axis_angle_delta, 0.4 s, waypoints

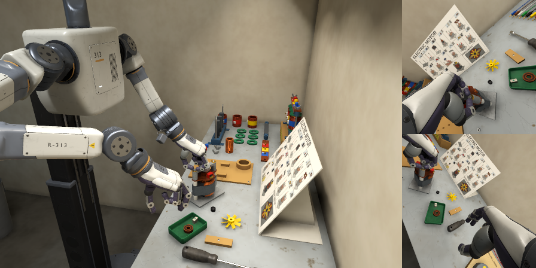R 440 -305 195, -2 -2 -100, 87 50 -3, 54, tips 15 12 124, 24 82 126, 6 81 126, -10 40 66, -21 39 59. L 438 -13 132, 0 6 -100, -100 -7 0, 0, tips 17 -35 107, 19 -57 108, 6 -43 74, -10 -40 66, -21 -39 59. Base. Camera 668 -846 644, -22 89 -39, 97 24 -1

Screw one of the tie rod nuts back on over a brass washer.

right position: 0.1 0.0 0.0; gripper: 5.4; thumb: 0.0 0.0 0.0; index: 0.0 0.1 0.0; middle: 0.0 0.0 0.0; little: 0.0 0.0 -0.1
left position: 0.2 0.0 -0.1; rotation: 0.04 0.00 -1.00 23.7; thumb: 0.1 -0.2 -0.2; index: 0.1 0.4 -0.3; middle: 0.0 0.0 -0.3; ring: 0.0 0.0 -0.3; little: 0.1 -0.1 -0.2
base: 0.0 0.0 0.0
